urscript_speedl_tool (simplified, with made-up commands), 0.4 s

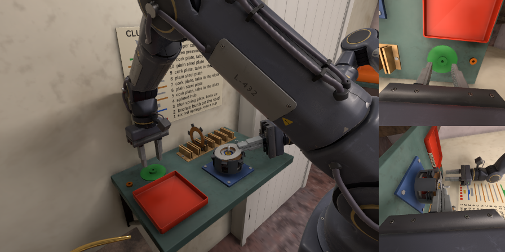R 144 331 531, -97 20 -15, -20 -98 -3, 1. L -129 358 522, 0 100 0, -78 0 -62, 41. Base. Camera 408, -2 43 90, 100 4 0

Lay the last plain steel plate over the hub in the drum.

right: speedl(in_tool([0.000, -0.003, -0.004, 0.00, 0.00, 0.01]), a=5)
right: rq_move(237)
left: speedl(in_tool([0.000, 0.000, 0.000, 0.00, 0.00, 0.00]), a=5)
left: rq_move(160)
set_base([0.000, 0.000, 0.000])
